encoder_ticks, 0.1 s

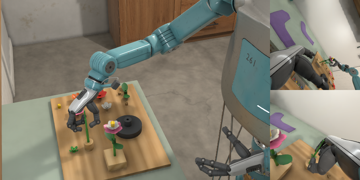R joints 34 32 -26 83 45 -57 23, 576 -244 97, 0 34 -94, 100 0 0, 13, tips 17 27 106, 18 67 107, 6 43 74. L joints -32 22 -20 132 37 -15 76, 303 54 180, 31 -95 2, -88 -27 40, 96, tips 15 12 123, 21 -106 124, 4 -106 125. Torso joints 358. Camera 787 598 924, -33 -72 -62, -90 43 -1
2433,2417,1751,2989,2563,1405,2311,13,17,27,106,18,67,107,6,43,74,1686,2297,1815,3546,2469,1876,2911,96,15,12,123,21,-106,124,4,-106,125,358

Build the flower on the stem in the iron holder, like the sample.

2424,2406,1747,2961,2559,1436,2295,13,17,27,106,18,66,107,6,44,75,1686,2298,1815,3545,2470,1877,2911,96,15,12,123,21,-106,124,4,-106,125,358
